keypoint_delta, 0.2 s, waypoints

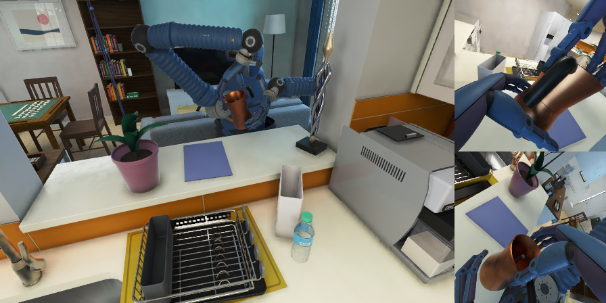R 31 340 1007, 16 97 17, -98 18 -12, 91, tips 15 -3 146, 23 103 143, 5 102 143, -11 97 139. L 58 438 1023, -87 48 -12, -20 -12 97, 116, tips 15 27 139, 23 -111 142, 6 -111 142, -10 -111 138. Camera 755, -2 52 85, 100 4 0

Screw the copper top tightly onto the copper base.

R497497506485502505522501479t501541501i498467499m501483499r501495500 L501500499t500500500i500500500m500500500r500500500
